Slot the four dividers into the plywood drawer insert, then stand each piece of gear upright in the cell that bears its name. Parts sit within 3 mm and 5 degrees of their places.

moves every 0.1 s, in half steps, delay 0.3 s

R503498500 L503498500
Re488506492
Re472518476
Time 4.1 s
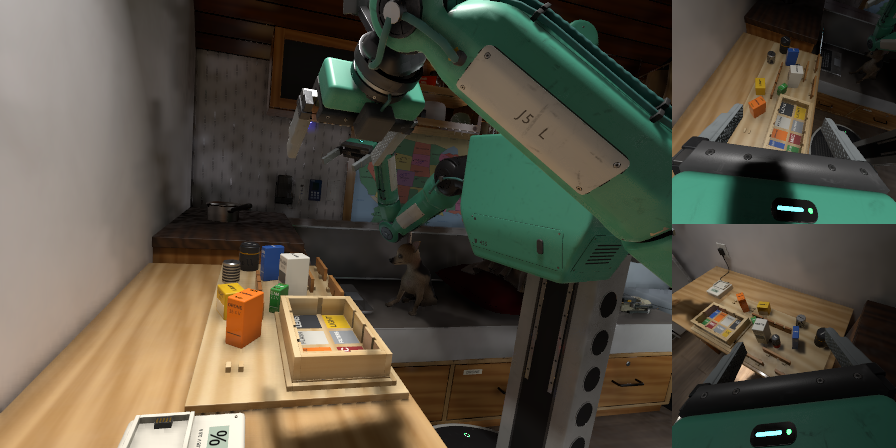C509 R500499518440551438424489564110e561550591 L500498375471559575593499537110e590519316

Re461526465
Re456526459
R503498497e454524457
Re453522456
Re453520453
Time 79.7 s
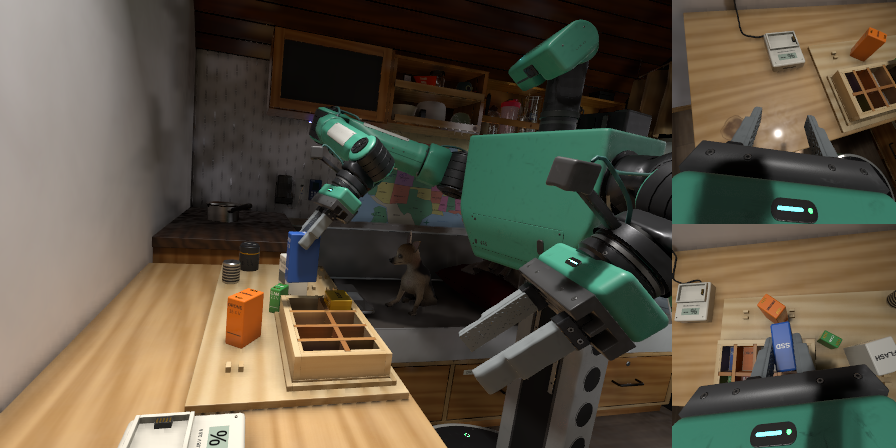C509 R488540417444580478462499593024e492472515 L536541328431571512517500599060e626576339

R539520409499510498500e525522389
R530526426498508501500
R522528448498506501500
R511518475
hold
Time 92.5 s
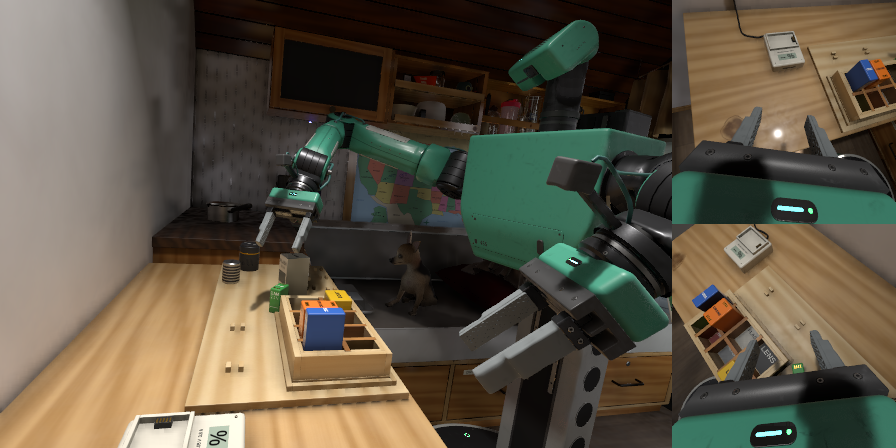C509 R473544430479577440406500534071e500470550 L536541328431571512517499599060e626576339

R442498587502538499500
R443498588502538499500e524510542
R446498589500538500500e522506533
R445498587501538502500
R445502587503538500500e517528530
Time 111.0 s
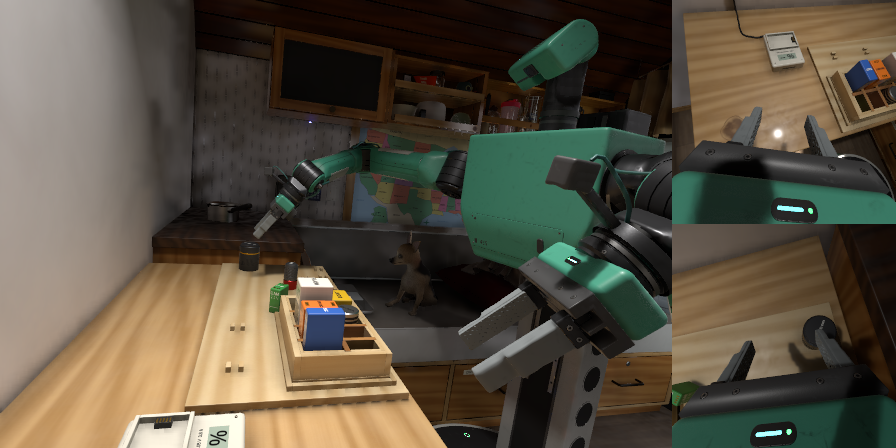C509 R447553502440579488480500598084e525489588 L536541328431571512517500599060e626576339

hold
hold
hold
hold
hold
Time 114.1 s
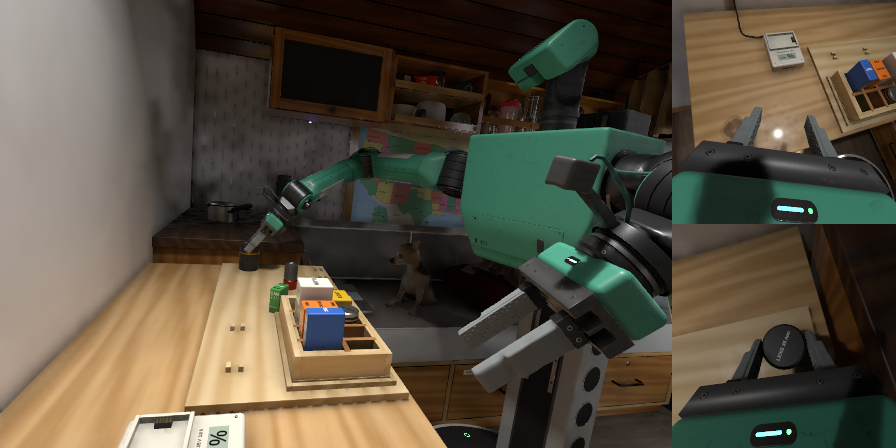C509 R440567512440579488480500598058e526494589 L535541328431571512517500599060e626576339

R553460407500468500500
R553466404498466501500e475478476
R556468405498468501500
R557468406500468500500
R556472405500466500500
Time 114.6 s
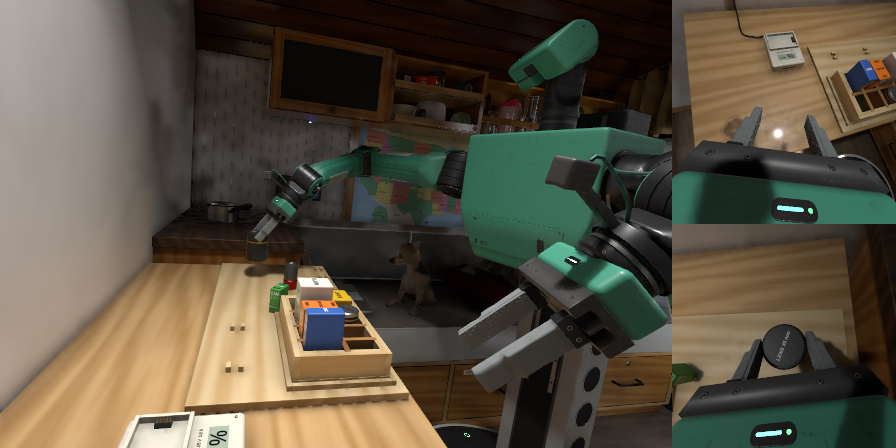C509 R450554494444579475459500591058e525492588 L536541328431571512517500599060e626576339

R558478403500466500500
R559486405500466500500e458478449
R560492404500466500500e457472445
R559498405497466500500e458476439
R559500405497466500500
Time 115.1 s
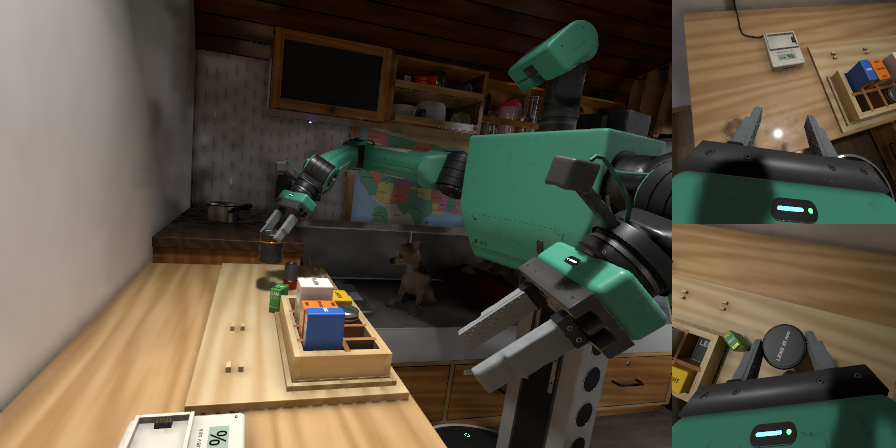C509 R465548467454579459433500574058e516486579 L535541328431571512517500599060e626576339

R559498405500466500500
R559498405500466500500e458484421
R559500408500466500500e461484415
R557504412500468500500e465488420
R545518432498476501500e472502432
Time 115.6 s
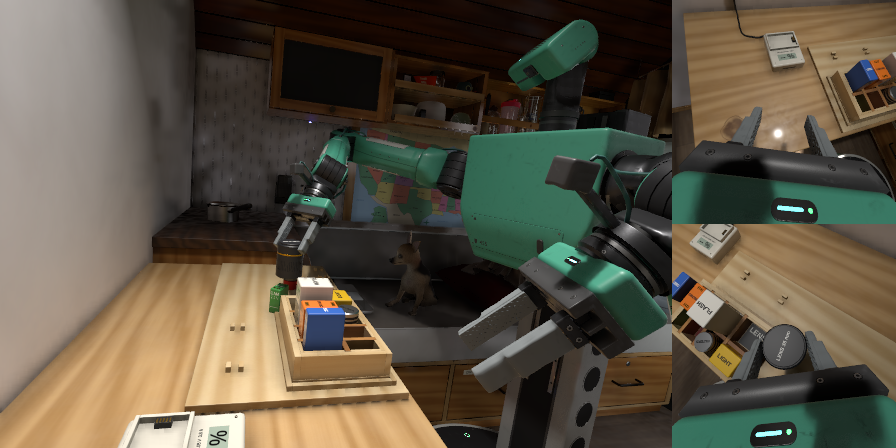C509 R481548441470579446413500548058e504481562 L536541328431571512517500599060e626576339

R530530457498484501500
R516520482500492500500
hold
hold
hold
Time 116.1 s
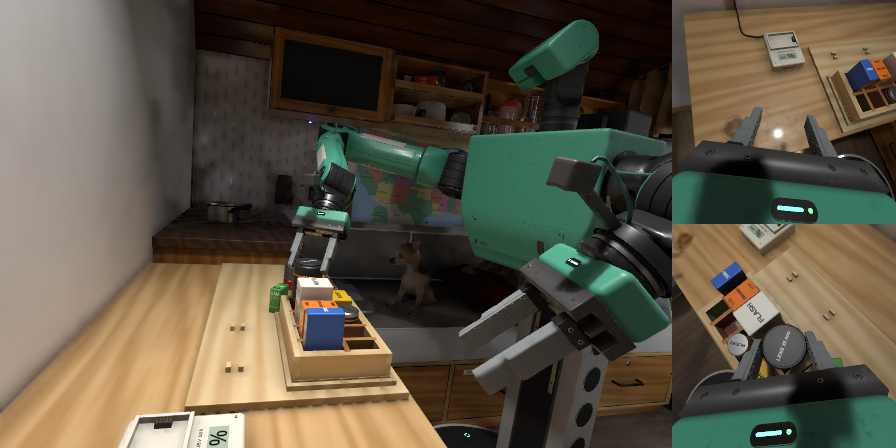C509 R492554422484579441404500527058e496479543 L536541328431571512517500599060e626576339

hold
hold
R500498503
hold
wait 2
R501522504497500500500
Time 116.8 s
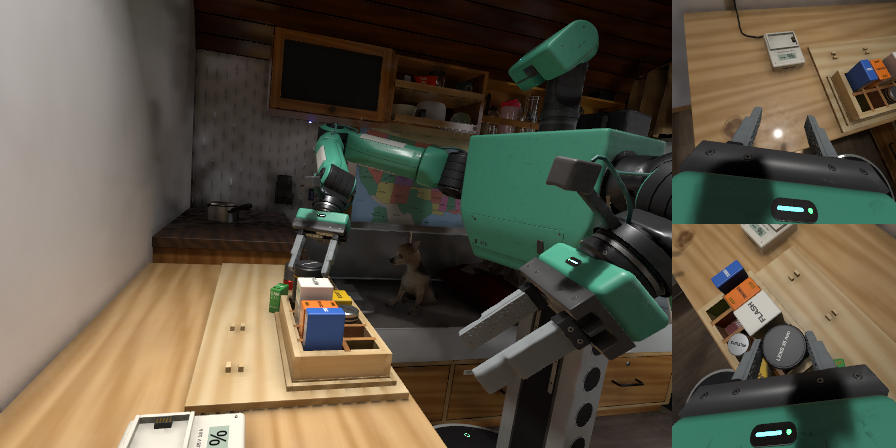C509 R492554422484579441404500527058e495480542 L536541328431571512517500599060e626576339

R501544504
R501550504
R503540500e494524492
R504522502e496512493
Re499502496
R503498503
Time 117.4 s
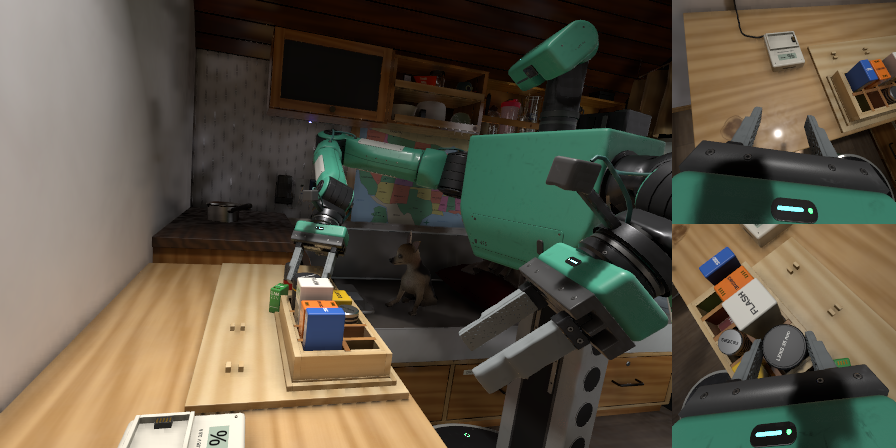C509 R492562423484578440404501527058e494486542 L536541328431571512517500599060e626576339

hold
R501500502500500500510
R501500502500500500507
R503494500
R503470500
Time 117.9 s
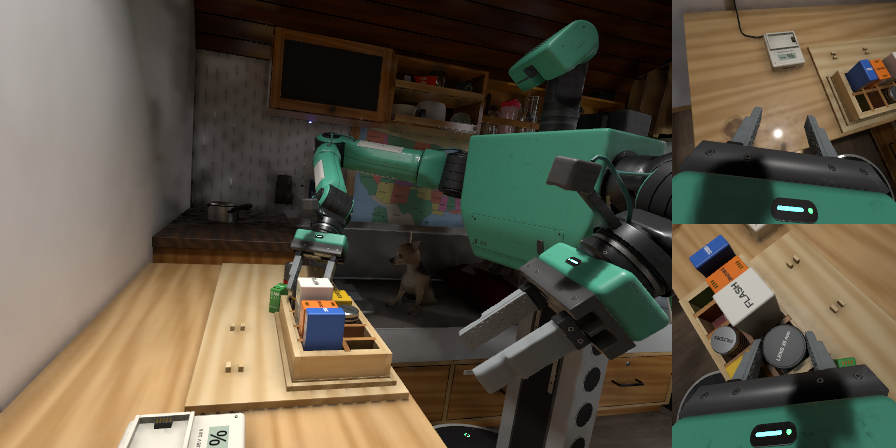C509 R492565423484578440404501527058e494487542 L536541328431571512517500599060e626576339

R500442503e507464505
R495420509e513452515
R485418523e520452530
R464452548502500499500e524474545
R445494569504502499486e524500558
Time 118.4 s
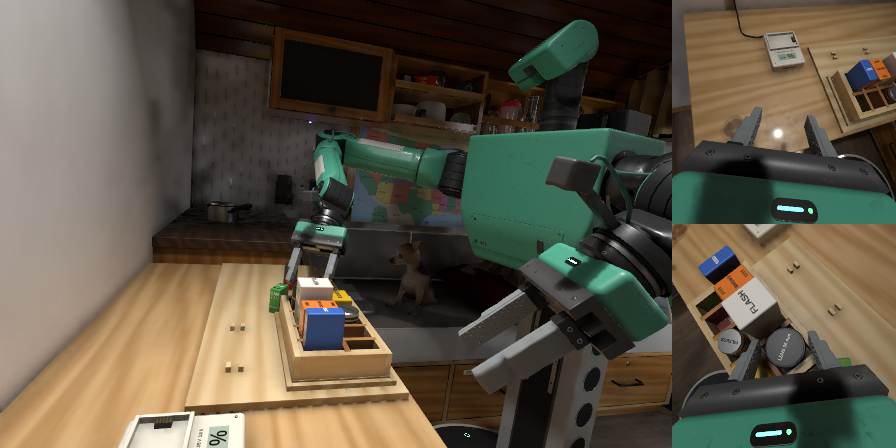C509 R492559423484579440404501527065e495483543 L535541328431571512517500599060e626576339

R440530575504502499500e520522553
R447550567504502499500e515528540
R467560542e504528517
R488558517503500500500
R500536503
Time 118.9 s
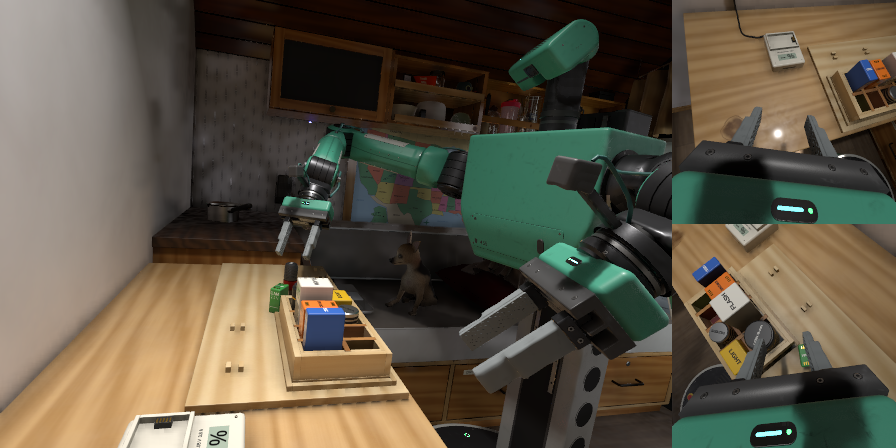C509 R481551436484580442404501528051e501479556 L536541328431571512517500599060e626576339

R503510500
R503498500
hold
hold
hold
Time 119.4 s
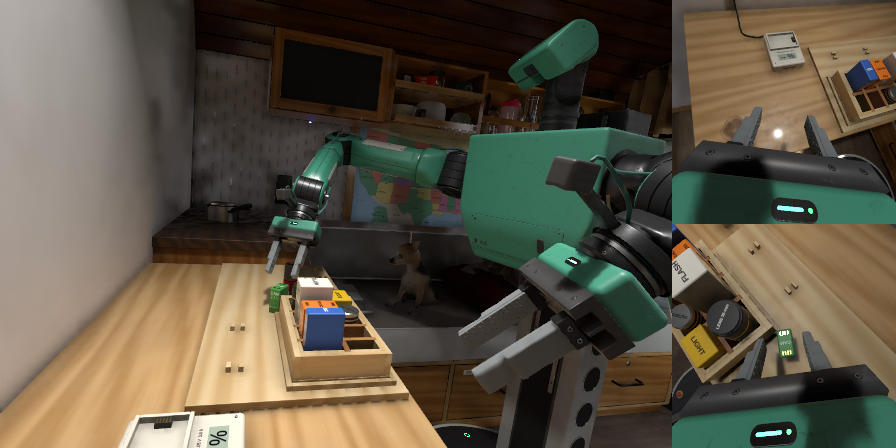C509 R476563442484581444404501528051e501484558 L536541328431571512517500599060e626576339

hold
R502498499
hold
R503498500
hold
R503498500
R502510499
R502530496498502501500
R501540494
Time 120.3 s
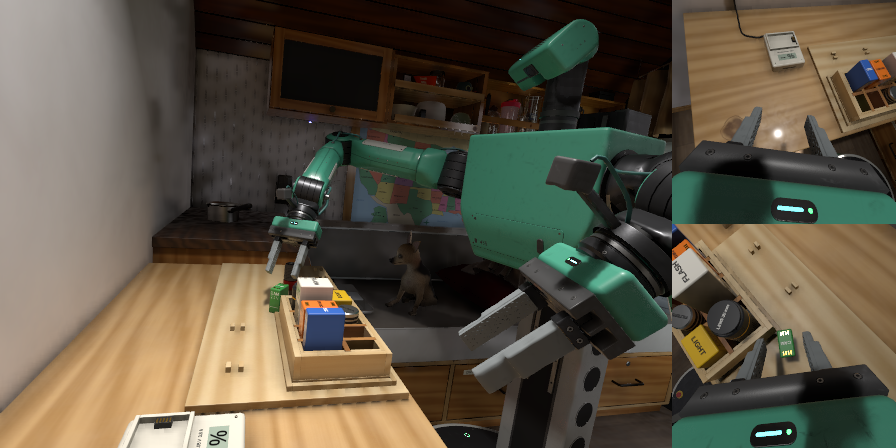C509 R477563442484581444404501528051e501484558 L536541328431571512517500599060e626576339

R499536493
R500524497
R502510499
hold
hold
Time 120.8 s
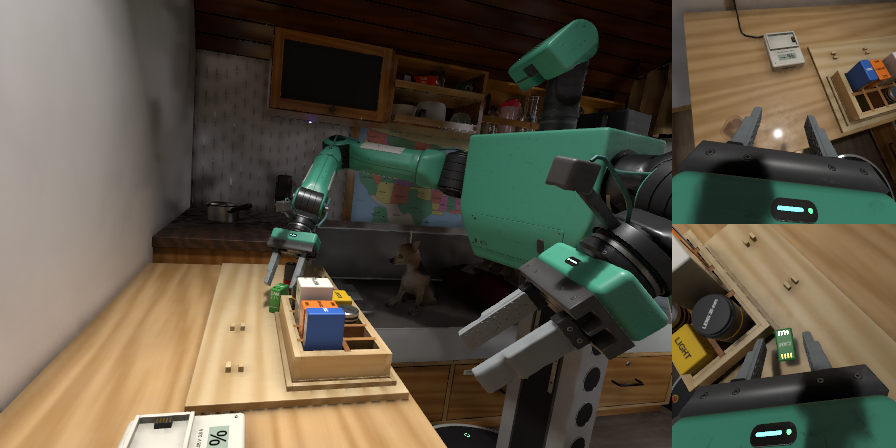C509 R476570440483581443404500529051e499488556 L536541328431571512517500599060e626576339

R503498500500500500462
hold
hold
hold
R501498502
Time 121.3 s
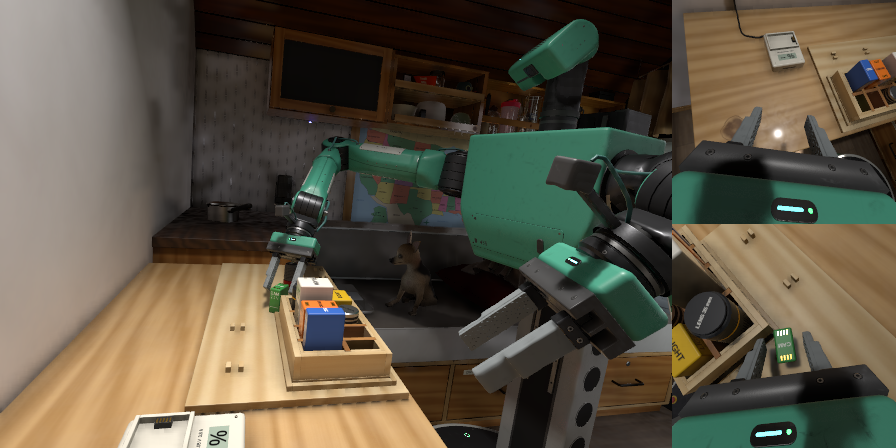C509 R476572440483581443404501529041e499489555 L536541328431571512517500599060e626576339

Re498490494
hold
hold
hold
R503466500
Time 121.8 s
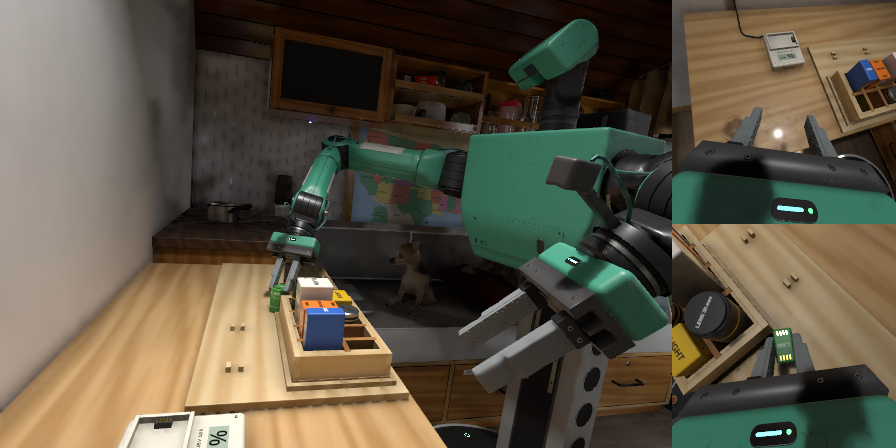C509 R476572440483581443404501529024e499488555 L536541328431571512517500599060e626576339

R503434500
R509410495500502500500
R513400487500508500500e508458501
R526404468500516500500e499452477
R537418451500526500500e489452455
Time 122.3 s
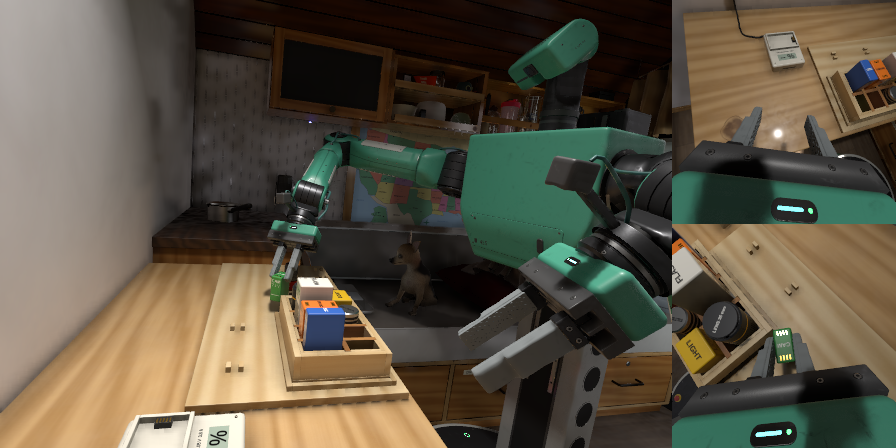C509 R476563440483581444404501529024e500485556 L536541328431571512517500599060e627576339

R546430439500532500500
R552440434500534500500
R553452433500536500500
R552462434498538501500e483458392
R552476434498538501500e489460382
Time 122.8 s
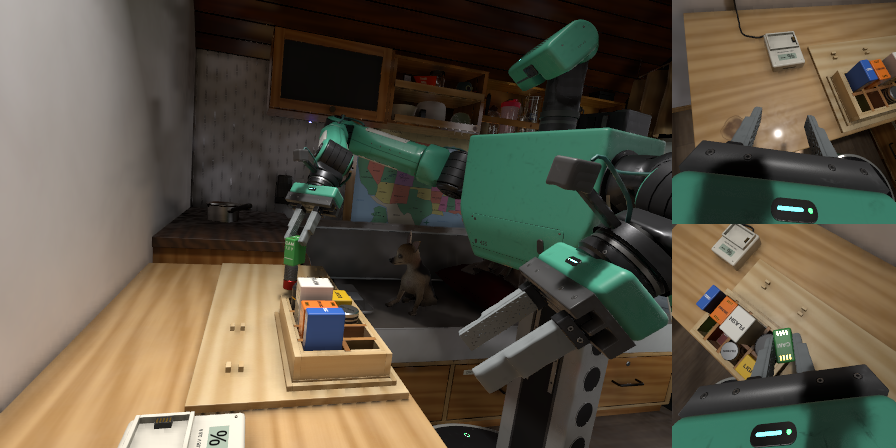C509 R485540428471581449413500549024e499472549 L536541328431571512517500599060e626576339

R555486434500536500500e494470376
R555494434500536500500e500478371
R553500436499536498500e508486369
R553506438499536498500e517488372
R553512438498536501500
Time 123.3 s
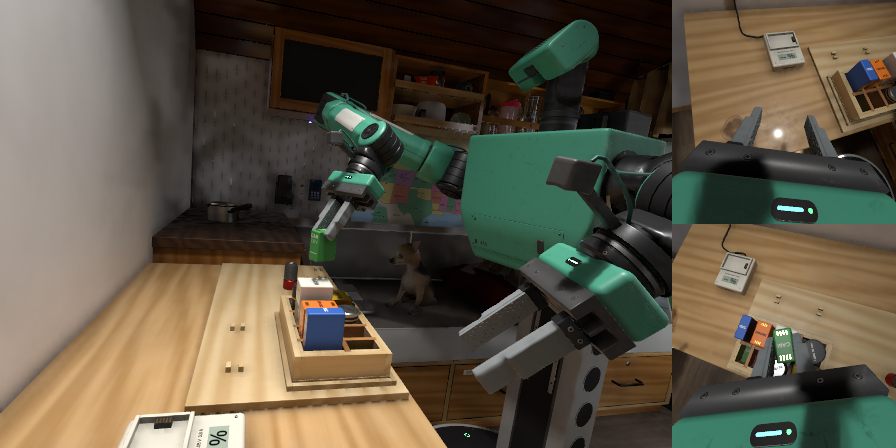C509 R499533410455581462435499576024e495462518 L536541328431571512517500599060e626576339

R554526440498536501500
R551542442500534500500
R537566460500524500500
R522586477500514500500e512552433
R509582492499508498500e506548457 L499496506498500501500
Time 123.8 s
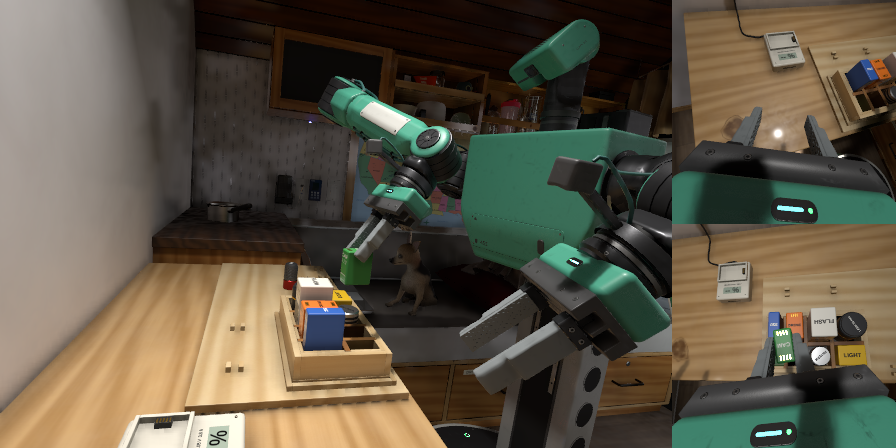C509 R513538392444580480465499594024e500460482 L536541328431571512517500599060e626576339

R504562499
R503534503498500501500
R503510503
R501498502 L501498502
hold
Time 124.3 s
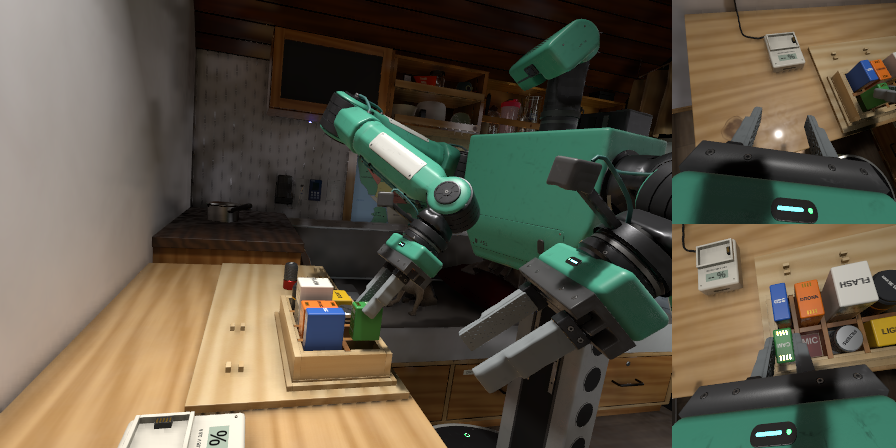C509 R517557387443581486476499597024e503472465 L536541328430571512517500599060e626576339

hold
hold
R501496504
R499496506
hold
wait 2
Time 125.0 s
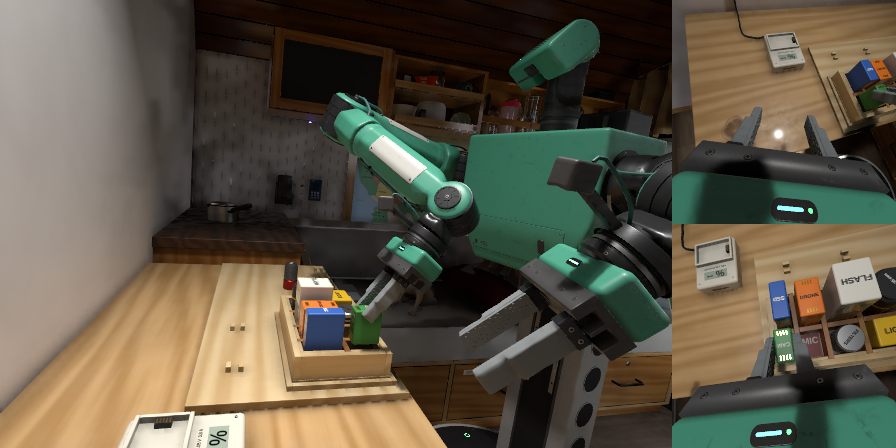C509 R517558387442580486475500597024e503473465 L536541328430571512517500599060e627576339

R501524502
R501548502502502499500
R500552503
R500540503
R501524504
hold
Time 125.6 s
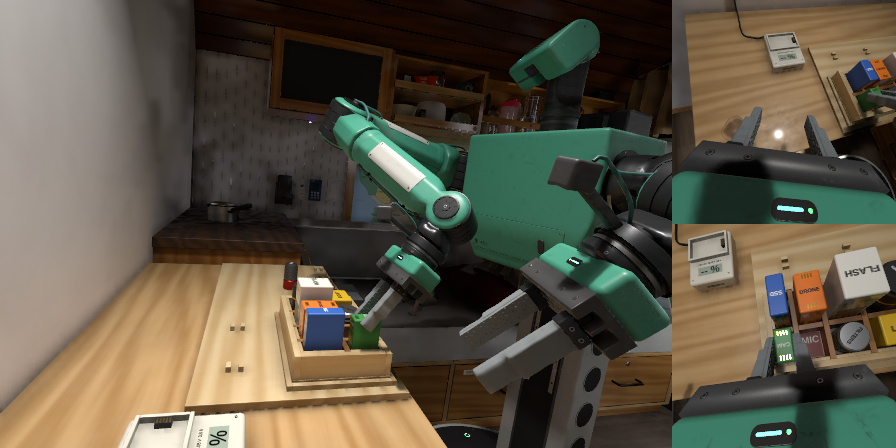C509 R517563387442581487476499597024e503476463 L536541328430571512517500599060e626576339

R503500503
hold
R503500503500500500510
R503500503500500500506
hold
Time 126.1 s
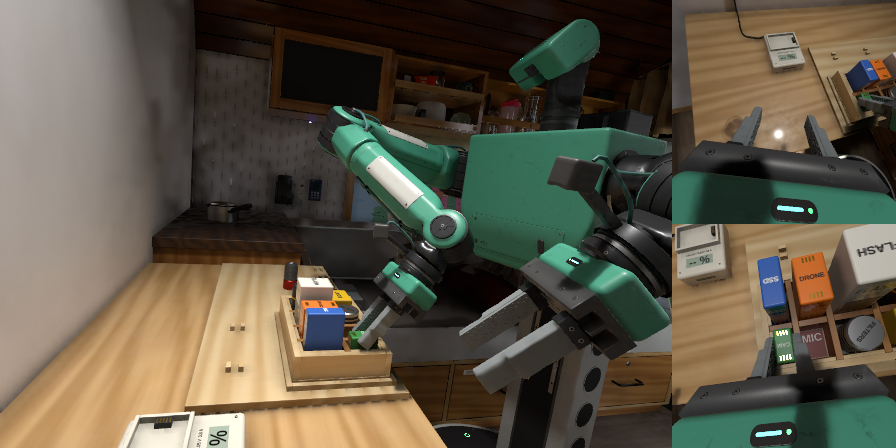C509 R517569387442581487476499597024e503480462 L536541328430571512517500599060e627576339

hold
R500492503
R500470503
R498444507500498500500e500462516
R490428526500496500500e492446540
R483424548499494498500e482446566
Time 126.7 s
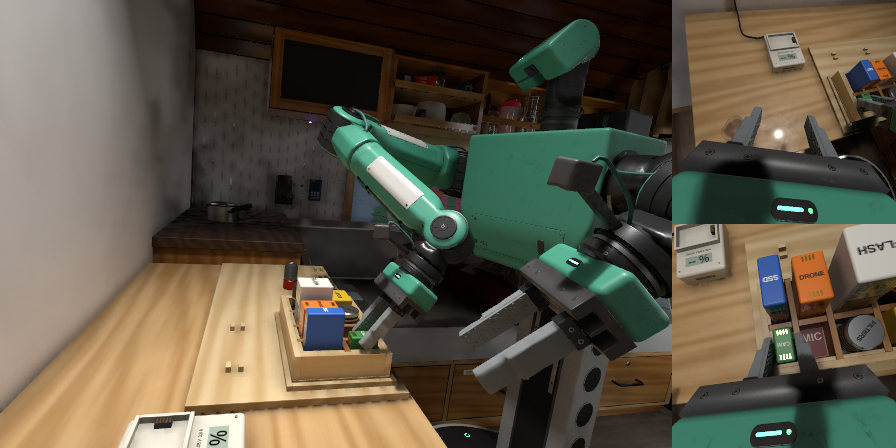C509 R517569387442581487476499597030e503480462 L536541328430571512517500599060e626576339

R472436570499490498500e474452591
R464450582500488500500
R460464590500488500500
R460476593502486499533
R460488593502486499500e485490621
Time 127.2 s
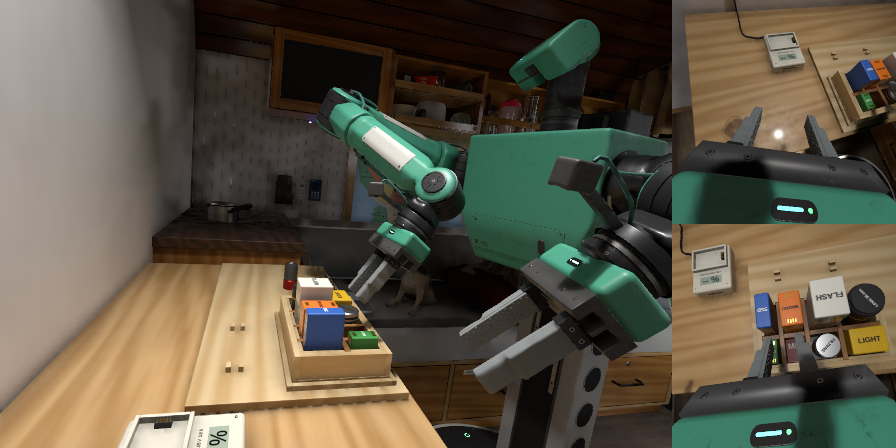C509 R513552396444581483471500596030e500467477 L536541328430571512517500599060e626576339

R459498596500488500500e492496623
R461504594500488500500e496506628
R461510594500486500500e505516626
R459514596502486499500e513520629
R461516594502488499500e522526630
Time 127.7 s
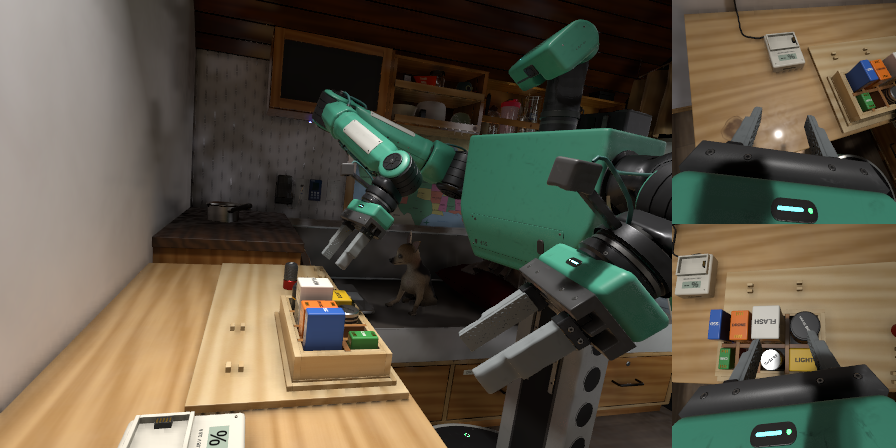C509 R502546421447581476459500591063e495463511 L536541328430571512517500599060e626576339

R461516594500488500500e529546636
R461516594500486500500e540560640
R461516594502486499500e552566636
R461516594502488499500e563566627
R461516594500488500500e573564614
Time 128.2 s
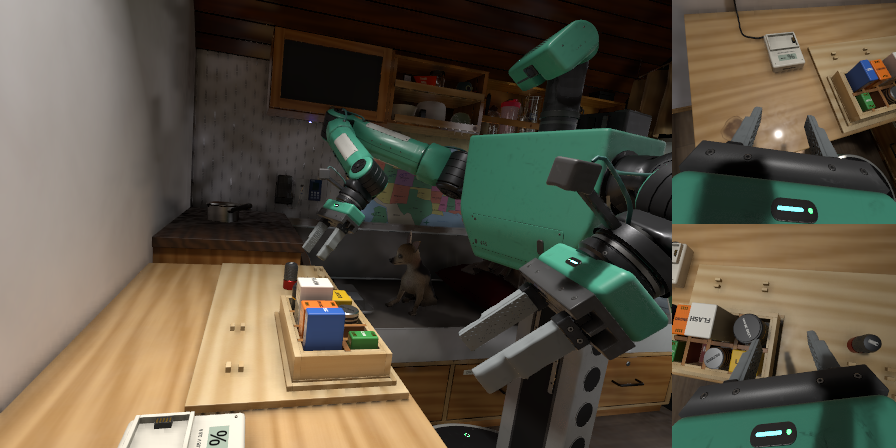C509 R491550447451582470448500585063e500470548 L536541328430571512517500599060e626576339

R463518590501486502500e574556597
R472528573501488502500
R479532551500492500500
R489520525
R498504507
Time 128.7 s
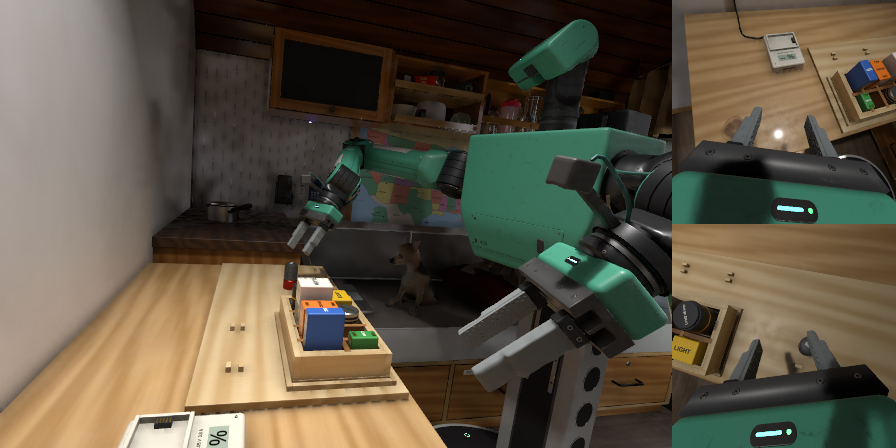C509 R481555473456582464437500578063e518487582 L536541328430571512517500599060e627576340

hold
hold
hold
R500498500
R500508497
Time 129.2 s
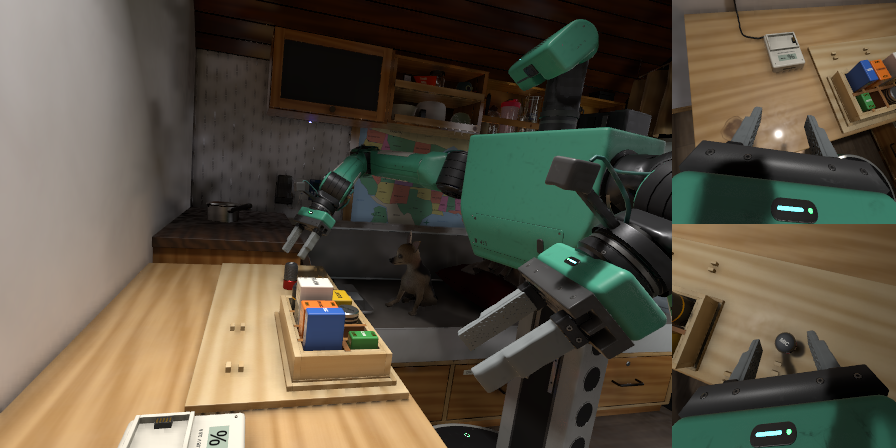C509 R478560480458582462434501575063e524491587 L535541328430571512517500599060e627576340

R498526494501500502500
R498536494e483514486
R498534494
R499522498
R500508500
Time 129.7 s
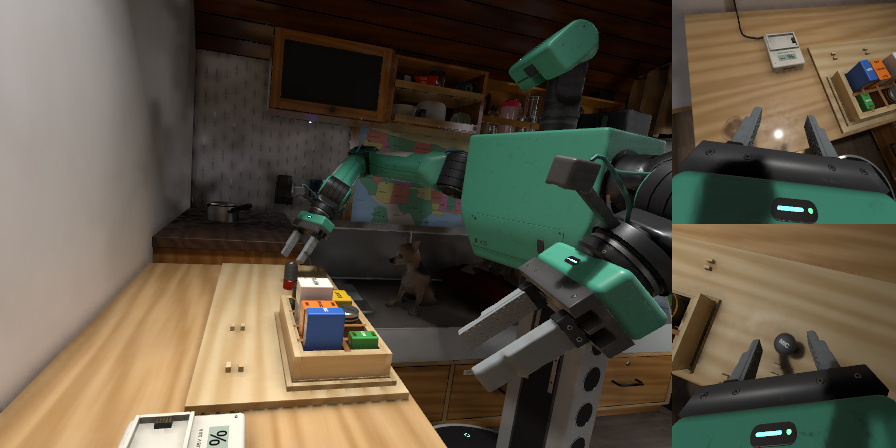C509 R477564479457582463434500575063e523491586 L536541328430571512517500599060e627576340

hold
hold
R503496500500500500462
hold
R502498499
hold
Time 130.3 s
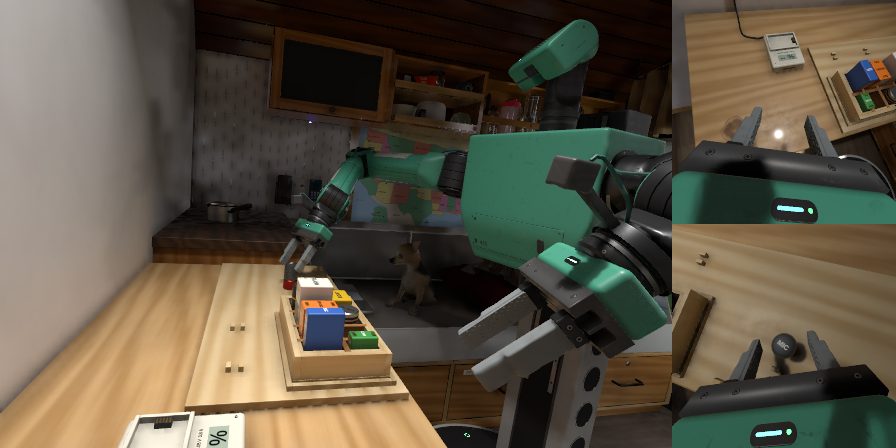C509 R476568478457582463434500575063e521494585 L535541328430571512517500599060e626576339

hold
hold
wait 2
R506470492
R513440479500498500500
R526436450500494500500
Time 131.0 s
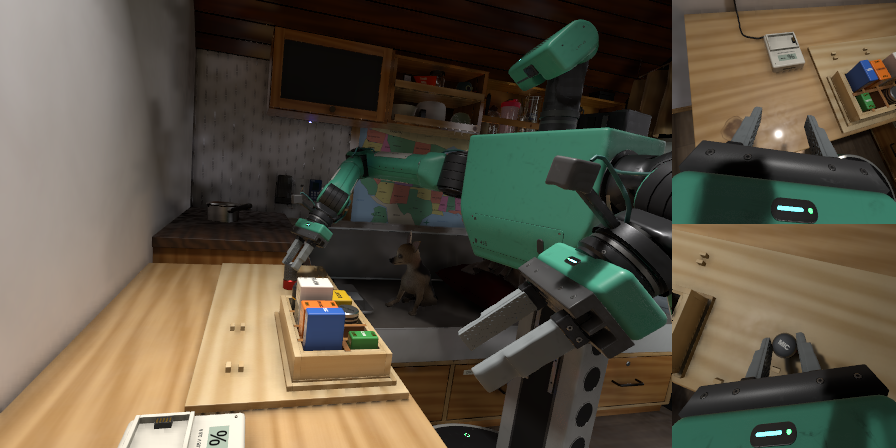C509 R476568478457582463434500575034e521493585 L535541328430571512517500599060e626576339

R539444421500492500500
R544452409500490500500e440464427
R547456407500488500500e441460419
R547456409500490500500e445464418
R547456409498490501500e450464411
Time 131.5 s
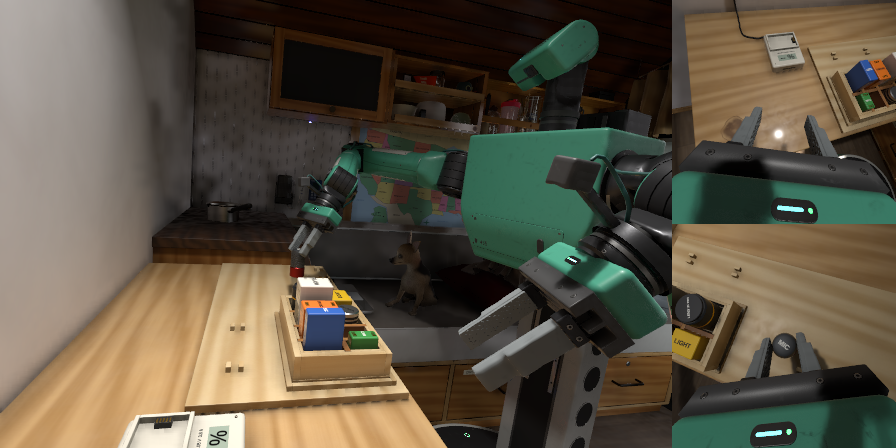C509 R483555465459582461431500572034e515490579 L536541328430571512517500599060e627576339

R546456408498490501500e455462408
R547458407500488500500e460464404
R547458409500488500500e468462402
R547456409500490500500e472466404
R547462409500490500500e479470398
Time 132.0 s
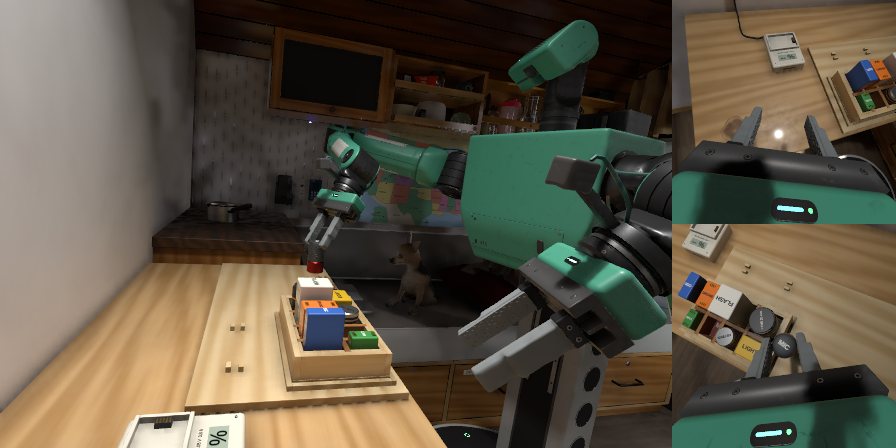C509 R495543440463582457424499565034e501479555 L535541328430571512517500599060e626576339

R547474407497488500500e486474395
R547496407497488500500
R546520411500490500500
R537552425500492500500
R528576446498492501500e490544425
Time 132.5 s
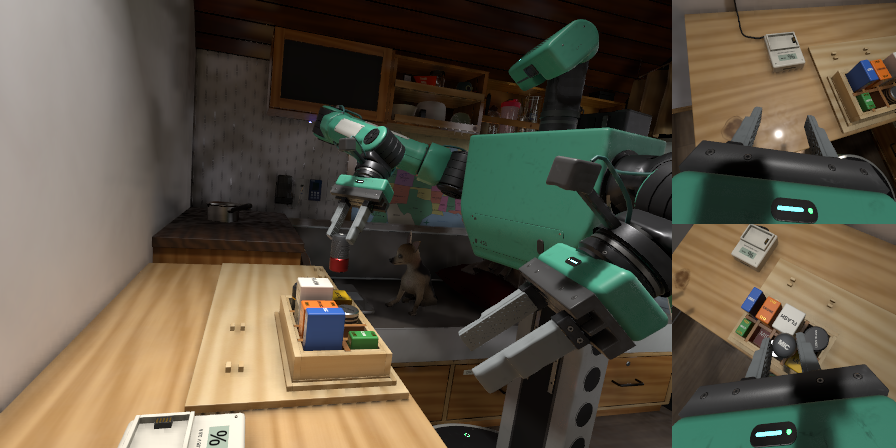C509 R507535414468582454418500557034e494469527 L536541328430571512517500599060e627576339

R519578469e492546450
R510562484e493540469
R506534495
R503510500
hold
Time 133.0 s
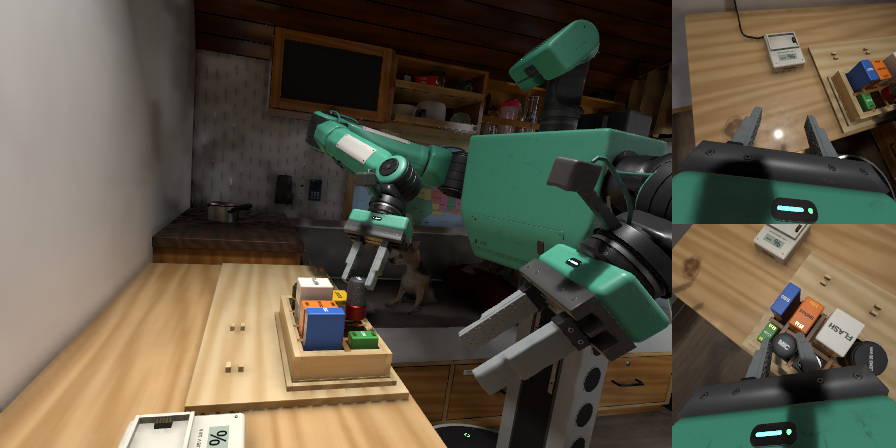C509 R515551397470582452414499551034e491477504 L536541328430571512517500599060e626576339

hold
R501522504500498500500
R499546506
R498552504
R500542503e496530495
R503524503e499514496
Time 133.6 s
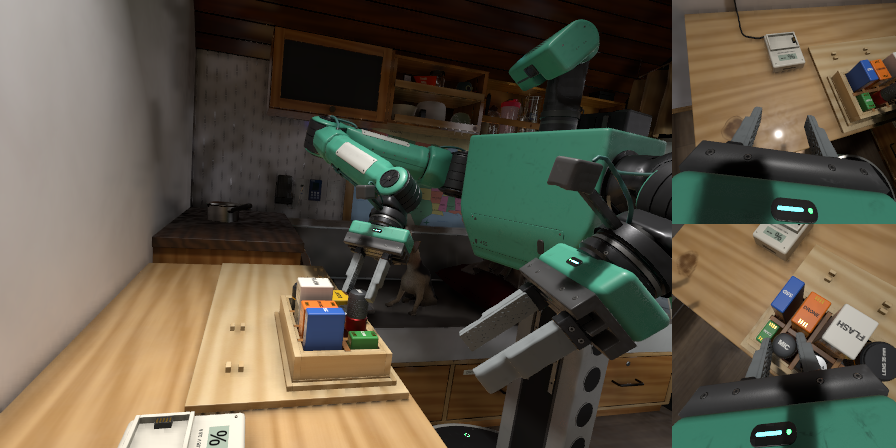C509 R515556397471582452414499551034e490482502 L536541328430571512517500599060e626576339

hold
hold
hold
R501500502500500497510
hold
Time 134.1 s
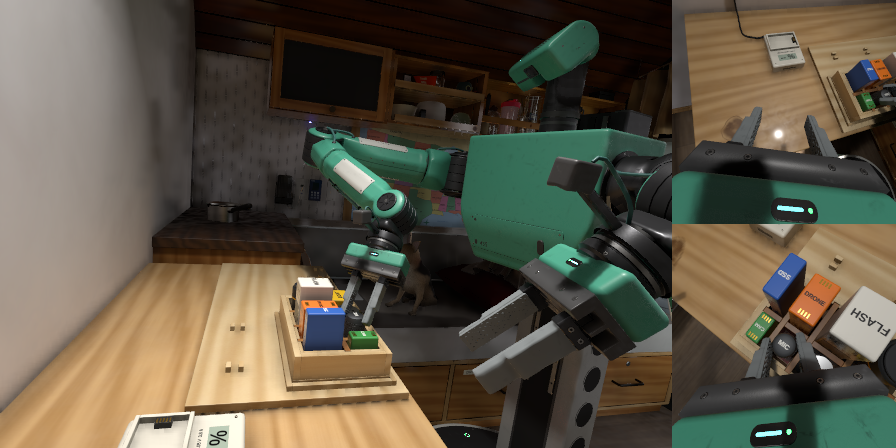C509 R515565397470582451414499550034e490488501 L536541328430571512517500599060e626576339

hold
hold
R501492502
R501472502
R503446503
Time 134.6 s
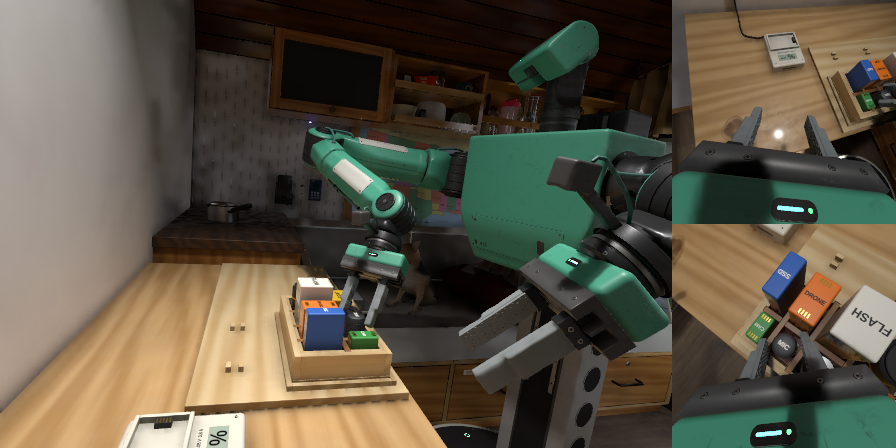C509 R515566397472583451414500550044e490488501 L536541328430571512517500599060e626576339

R506422511e506448516
R511410520e508438525
R525420539498500501500e510446534
R537442558500500503540
R538464562501500502540
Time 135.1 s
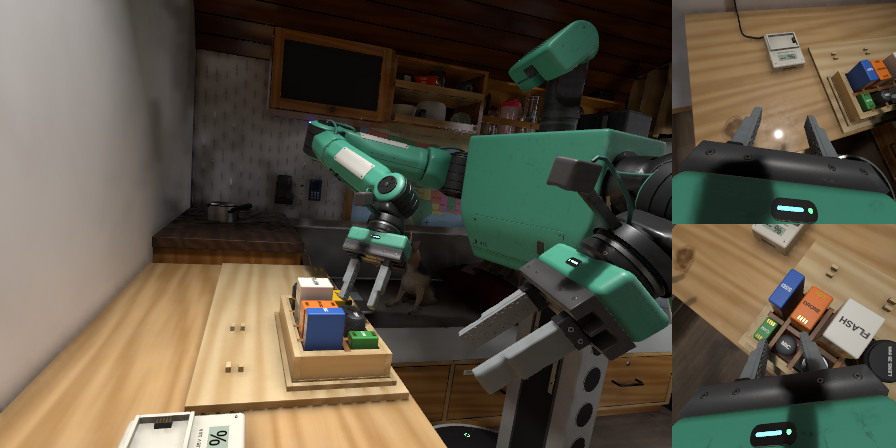C509 R515555398472583451414500550044e490481503 L536541328430571512517500599060e626576339

R532480554500500500540
R520492530500500500540
R508498509500500500525
hold
hold
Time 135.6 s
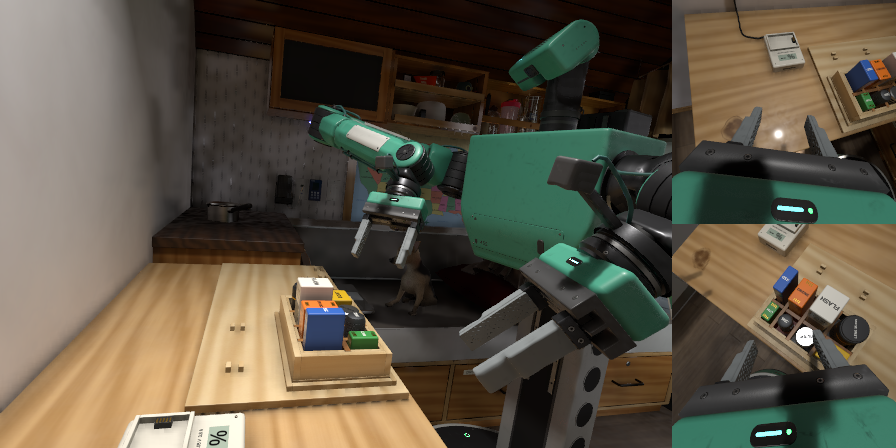C509 R524541411471582451414499550085e492472514 L536541328430571512517500599060e626576339

hold
hold
hold
hold
hold
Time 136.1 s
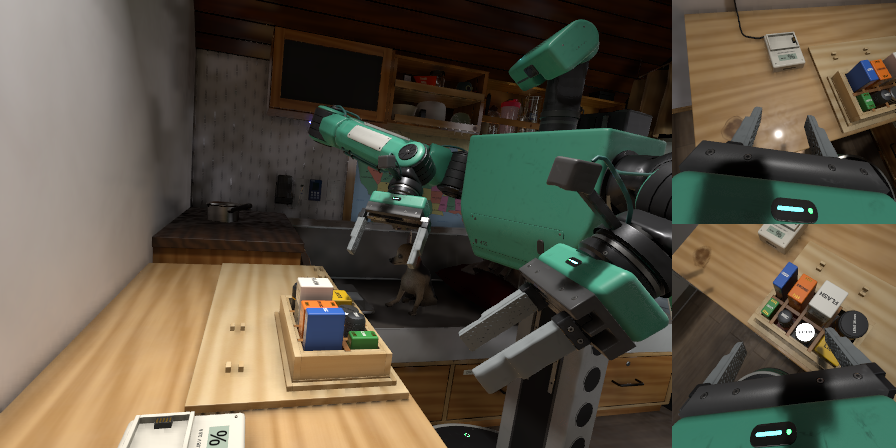C509 R525541412471582451414499550110e492472514 L536541328430571512517500599060e626576339

hold
hold
hold
hold
hold
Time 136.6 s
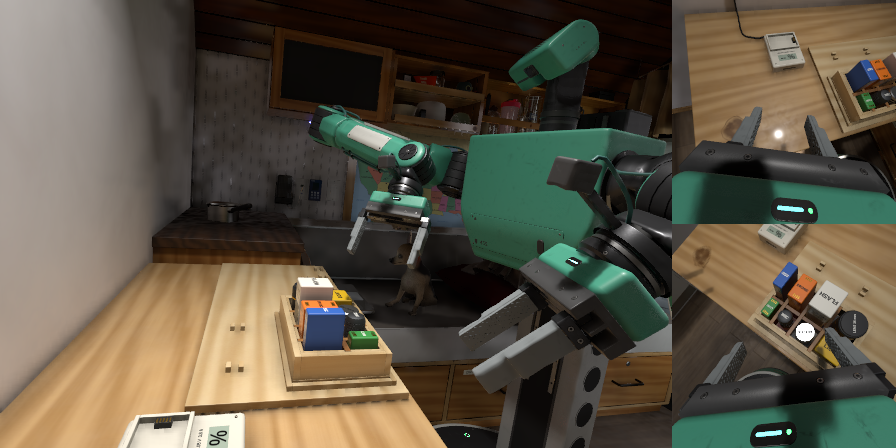C509 R525541412471582451414499550110e492472514 L536541328430571512517500599060e626576339

done
